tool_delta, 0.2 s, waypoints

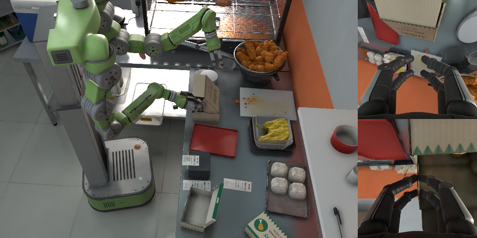R 115 1271 1146, 94 33 -11, 13 -2 99, 0, tips 18 -5 146, 18 8 146, -18 10 145, -18 -4 144. L 197 1118 1297, 29 92 -27, 3 28 96, 14, tips 18 15 146, 18 -15 146, -18 -15 147, -18 15 147. Base. Camera 1391, 0 77 64, 100 1 0

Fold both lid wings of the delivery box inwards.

R500500501500500500500t500508497i500488495m500494497r500511494 L502478552507506501501i500501500m500499500r500500500 B500500500
